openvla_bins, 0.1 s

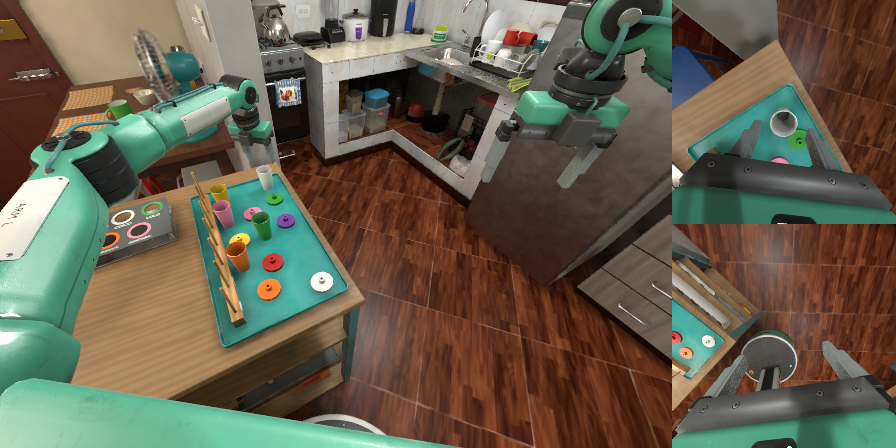R 306 -77 426, 0 69 72, 99 9 -9, 110. L -235 -208 827, 4 57 82, 97 18 -17, 65. Base. Camera 580, 0 -69 -72

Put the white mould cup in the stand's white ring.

128 128 128 128 128 128 255 128 129 129 128 127 128 151 128 128 128
